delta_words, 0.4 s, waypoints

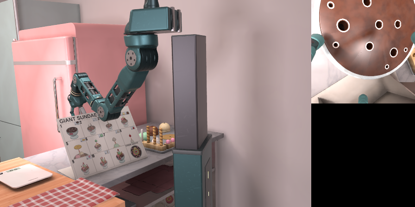R -395 344 1729, 24 88 41, 96 -17 -21, 144, tips 0 -73 156, 73 42 153, -73 42 153. Base. Camera 563, -1 16 99, 100 4 0

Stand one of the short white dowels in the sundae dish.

R right 3 up 21 away 3 tipaway 0 open 4t500489497m500500500 B500500500
